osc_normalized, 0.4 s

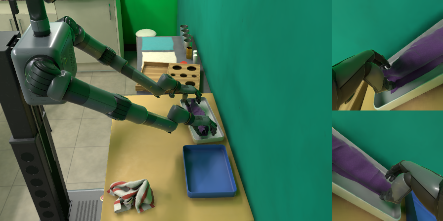R 733 26 31, 31 3 -95, 95 10 31, 45, tips 17 16 123, 26 76 125, 6 77 124, -15 76 122. L 707 281 32, 31 4 -95, -94 -11 -31, 44, tips 17 -15 124, 26 -76 125, 6 -76 125, -15 -77 121. Base. Camera 425 -1170 1077, 7 80 -60, 100 -8 1

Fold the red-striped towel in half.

[-0.011, 0.001, 0.141, 0.000, 0.000, 0.000, 0.04, 0.000, 0.000, 0.000, 0.000, 0.000, 0.000, 0.000, 0.000, 0.000, 0.000, 0.009, -0.005, -0.016, -0.006, 0.137, 0.000, 0.000, 0.000, 0.04, 0.000, 0.000, 0.000, 0.000, 0.000, 0.000, 0.000, 0.000, 0.000, 0.002, -0.007, -0.004, 0.000, 0.000, 0.000]
